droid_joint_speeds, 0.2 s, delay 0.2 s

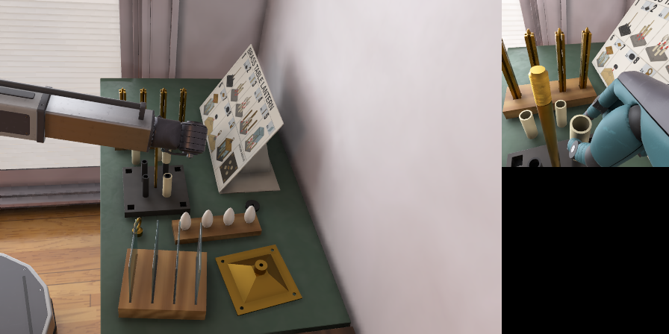R joints 18 82 214 47 -91 -54, 696 -51 943, -38 39 -84, 71 70 0, 4, tips 16 30 122, 16 64 123, 7 33 70, -8 29 64, -17 31 57. Torso joints 697. Base. Camera 348 -1104 1906, 38 63 -67, 91 -39 15

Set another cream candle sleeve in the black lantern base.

[0.00, -0.02, 0.004, 0.00, 0.01, -0.01, 1.00, 0.000, 0.000, 0.000, 0.000, 0.000, 0.000, 0.000, 0.000, 0.000, 0.000, 0.000, 0.000, 0.000, 0.000, 0.000, 0.000, 0.000, 0.000, 0.00]
